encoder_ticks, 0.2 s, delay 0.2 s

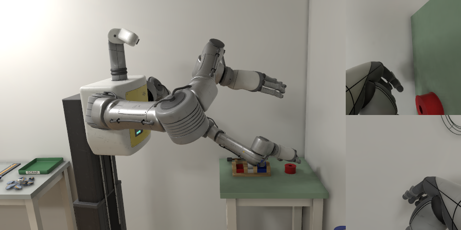R joints 81 53 -44 122 -135 81 -44, 612 -4 544, 46 76 -47, 86 -51 1, 104, tips 9 -10 133, 25 112 135, 7 113 135, -11 113 131. L joints 31 42 -49 76 -14 -62 28, 732 462 74, 18 80 -58, -98 22 0, 49, tips 11 -6 134, 16 -96 136, 7 -47 80, -11 -44 71. Torso joints 832. Base. Camera 606 -1111 732, -28 93 -24, 96 27 -8
2975,2648,1547,3439,510,2975,1544,104,9,-10,133,25,112,135,7,113,135,-11,113,131,2396,2528,1495,2917,1889,1348,2364,49,11,-6,134,16,-96,136,7,-47,80,-11,-44,71,832,0,0,2048

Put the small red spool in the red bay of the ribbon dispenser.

2975,2648,1547,3438,510,2975,1544,104,9,-10,133,25,112,135,7,113,135,-11,113,131,2396,2512,1483,2848,1865,1400,2398,47,11,-9,134,16,-94,136,7,-47,80,-11,-43,71,832,0,0,2048
